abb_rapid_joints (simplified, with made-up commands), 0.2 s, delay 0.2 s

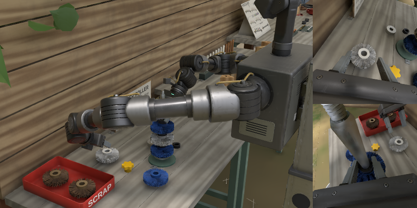R joints 69 20 -72 109 -55 -12 -100, 475 78 201, 7 77 -64, 100 -9 1, 34. L joints 85 37 -118 60 -17 46 -120, 667 252 103, 14 -76 -64, -98 -18 0, 66. Torso joints 701. Camera -325 1299 914, 51 -76 -41, -83 -56 0
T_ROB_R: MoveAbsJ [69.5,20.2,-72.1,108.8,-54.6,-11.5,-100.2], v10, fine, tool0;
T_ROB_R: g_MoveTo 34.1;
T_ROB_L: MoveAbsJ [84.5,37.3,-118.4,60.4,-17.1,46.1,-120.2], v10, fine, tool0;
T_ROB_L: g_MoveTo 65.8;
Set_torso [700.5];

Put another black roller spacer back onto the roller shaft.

T_ROB_R: MoveAbsJ [69.4,20.1,-72.1,108.9,-54.7,-11.7,-100.1], v10, fine, tool0;
T_ROB_R: g_MoveTo 60.1;
T_ROB_L: MoveAbsJ [78.0,30.6,-117.1,53.7,-14.0,44.3,-120.2], v150, fine, tool0;
T_ROB_L: g_MoveTo 66.3;
